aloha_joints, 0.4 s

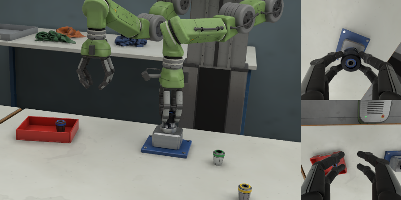R joints 25 -15 61 68 117 151 3, 442 -364 158, 0 0 -100, 0 100 0, 31, tips 18 -23 147, 18 24 147, -18 23 147, -18 -23 147. L joints -33 23 45 24 143 112 -165, 534 -99 109, 0 0 -100, -95 -31 0, 37, tips 19 26 146, 18 -26 146, -18 -25 146, -18 26 146. Torso joints 847. Base. Camera 1787 73 544, -94 -18 -30, -20 98 5
[-0.581, 0.398, 0.785, 0.420, 2.498, 1.961, -2.885, 0.29, 0.019, 0.026, 0.146, 0.018, -0.026, 0.146, -0.018, -0.025, 0.146, -0.018, 0.026, 0.146, 0.429, -0.261, 1.065, 1.184, 2.049, 2.635, 0.049, 0.24, 0.018, -0.023, 0.147, 0.018, 0.024, 0.147, -0.018, 0.023, 0.147, -0.018, -0.023, 0.147, 0.847, 0.000, 0.000, 0.000]

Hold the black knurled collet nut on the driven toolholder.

[-0.581, 0.402, 0.782, 0.426, 2.493, 1.972, -2.839, 0.34, 0.019, 0.029, 0.146, 0.018, -0.029, 0.146, -0.018, -0.028, 0.146, -0.018, 0.029, 0.146, 0.428, -0.263, 1.074, 1.180, 2.043, 2.642, 0.044, 0.24, 0.018, -0.023, 0.147, 0.018, 0.024, 0.147, -0.018, 0.024, 0.147, -0.018, -0.023, 0.147, 0.847, 0.000, 0.000, 0.000]
